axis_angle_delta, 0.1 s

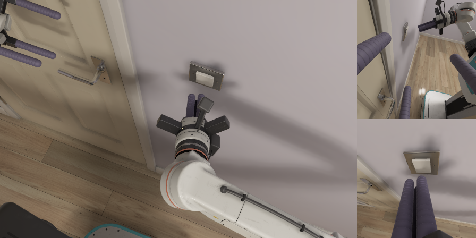R 508 -105 1230, 87 24 -44, 46 -72 52, 8. L 485 239 1300, 12 -96 -25, -91 -21 37, 116. Camera 153 -198 2006, 36 14 -92, 36 -93 0

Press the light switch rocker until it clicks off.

right position: 2.1 0.8 -1.6; rotation: 0.86 -0.51 -0.10 0.1; gripper: 0.0
left position: 0.1 0.0 0.0
